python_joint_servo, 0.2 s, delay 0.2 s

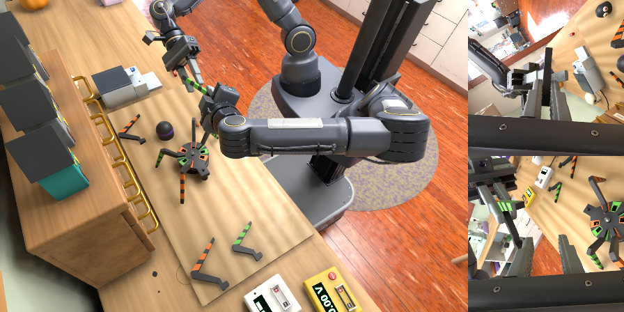R joints 28 29 31 85 -150 -69 -45, 523 -110 255, 6 88 -47, 56 -42 -72, 32. L joints 18 48 50 73 18 68 -30, 519 -24 289, -22 -93 -31, 58 13 -80, 9. Torso joints 513. Base. Camera 769 497 821, -31 -49 -82, -85 53 0
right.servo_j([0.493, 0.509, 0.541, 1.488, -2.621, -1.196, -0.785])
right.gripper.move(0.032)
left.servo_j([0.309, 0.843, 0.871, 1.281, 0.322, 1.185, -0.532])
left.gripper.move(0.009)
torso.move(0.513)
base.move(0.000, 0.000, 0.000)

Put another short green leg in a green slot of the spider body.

right.servo_j([0.363, 0.733, 0.361, 1.175, -2.571, -1.570, -0.580])
left.servo_j([0.229, 0.931, 0.875, 1.131, 0.136, 1.391, -0.797])
left.gripper.move(0.000)
